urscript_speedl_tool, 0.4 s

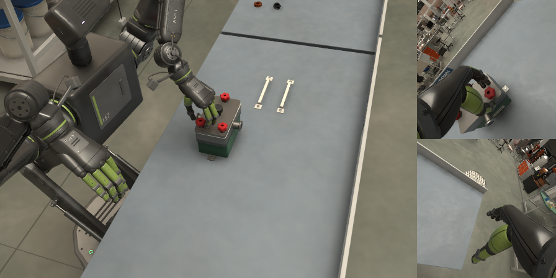R -279 736 612, 0 100 0, 88 0 -48, 96, tips 15 -12 123, 21 106 124, 4 106 125, -13 107 122, -28 104 102. L -87 953 1009, 1 100 1, -83 0 56, 41, tips 15 -19 124, 24 -74 125, 6 -74 125, -10 -40 66, -21 -39 59. Base. Camera 1092, -5 72 70, 100 7 0

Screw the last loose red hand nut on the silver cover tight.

speedl(in_tool([0.000, 0.001, 0.000, 0.00, 0.00, 0.00]), a=5) # right
rq_move(0) # right
set_thumb([0.000, 0.000, 0.000]) # right
set_index([0.000, 0.000, 0.000]) # right
set_middle([0.000, 0.000, 0.000]) # right
set_ring([0.000, 0.000, 0.000]) # right
set_little([0.000, 0.000, 0.000]) # right
speedl(in_tool([0.003, -0.001, -0.002, -0.01, -0.01, -2.06]), a=5) # left
rq_move(148) # left
set_thumb([0.000, 0.000, 0.000]) # left
set_index([0.000, 0.000, 0.000]) # left
set_middle([0.000, 0.000, 0.000]) # left
set_ring([0.000, 0.000, 0.000]) # left
set_little([0.000, 0.000, 0.000]) # left
set_base([0.000, 0.000, 0.000])
